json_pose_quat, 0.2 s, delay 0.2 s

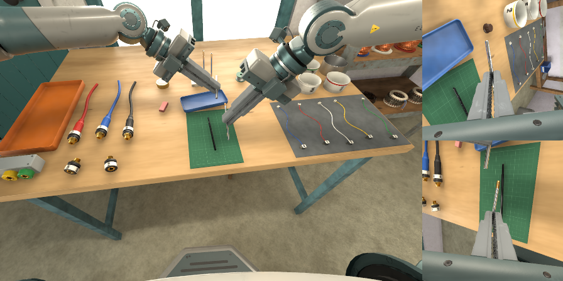R 467 -73 103, 3 56 -83, -4 -83 -56, 4. L 595 -46 107, -7 -76 -65, -5 -64 76, 5. Camera 130 -6 452, 61 -4 -79, -6 -100 0
{"right": {"position": [0.467, -0.073, 0.103], "rotation": [0.294, -0.955, 0.025, -0.008], "gripper": 0.004}, "left": {"position": [0.595, -0.046, 0.107], "rotation": [0.420, 0.907, -0.036, -0.019], "gripper": 0.005}}

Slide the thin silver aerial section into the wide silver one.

{"right": {"position": [0.471, -0.076, 0.109], "rotation": [0.343, -0.939, 0.037, -0.014], "gripper": 0.000}, "left": {"position": [0.595, -0.072, 0.108], "rotation": [0.422, 0.906, -0.035, -0.018], "gripper": 0.000}}
